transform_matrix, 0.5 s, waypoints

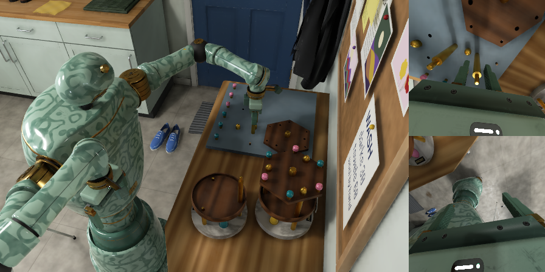R 274 -200 245, 0 0 -100, 0 -100 0, 110. L 481 431 100, 0 0 -100, 31 -95 -1, 34. Base. Camera 744 -541 1016, -32 63 -71, 91 41 -5
right matrix: 1.000 0.000 -0.001 0.274 0.000 -1.000 0.000 -0.200 -0.001 0.000 -1.000 0.245; gripper: 0.110
left matrix: 0.949 0.314 -0.005 0.481 0.314 -0.949 0.004 0.431 -0.003 -0.005 -1.000 0.100; gripper: 0.034
base: 0.000 0.000 0.000

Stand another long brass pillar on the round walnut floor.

left matrix: 0.950 0.314 -0.002 0.481 0.314 -0.950 0.003 0.431 -0.001 -0.003 -1.000 0.089; gripper: 0.000
